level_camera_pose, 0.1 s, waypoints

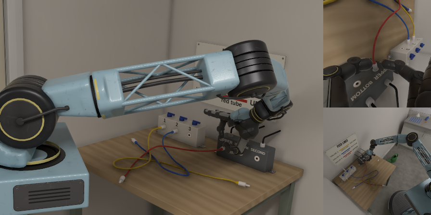R 261 537 1498, -51 72 48, -35 -68 65, 18, tips 0 -22 158, 30 123 159, 0 19 160, -30 122 159. Base. Camera 629, 2 27 96, 100 -6 0
R565634625449572548465432565018t500500500i500500500m500500500r500500500 B500500500

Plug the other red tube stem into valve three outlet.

R558632620450573546479438575018i500503497m500499500r500504496
